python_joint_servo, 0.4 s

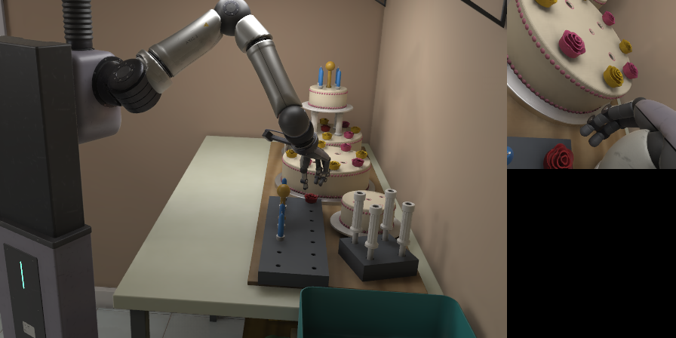R joints 134 25 -60 110 102 -51 -127, 329 -506 90, 0 0 -100, 97 -24 0, 36, tips 12 15 104, 20 64 105, 5 63 105, -8 34 55. Torso joints 774. Base. Camera -799 -1044 547, 80 51 -32, 54 -84 3
arm.servo_j([2.335, 0.429, -1.054, 1.917, 1.784, -0.890, -2.218])
arm.gripper.move(0.036)
arm.move_thumb(0.012, 0.015, 0.104)
arm.move_index(0.020, 0.064, 0.105)
arm.move_middle(0.005, 0.063, 0.105)
arm.move_ring(-0.008, 0.034, 0.055)
torso.move(0.774)
base.move(0.000, 0.000, 0.000)

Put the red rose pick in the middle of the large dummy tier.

arm.servo_j([2.291, 0.486, -0.999, 1.897, 1.845, -0.870, -2.289])
arm.gripper.move(0.031)
arm.move_thumb(0.012, 0.019, 0.104)
arm.move_index(0.020, 0.060, 0.105)
arm.move_middle(0.005, 0.060, 0.105)
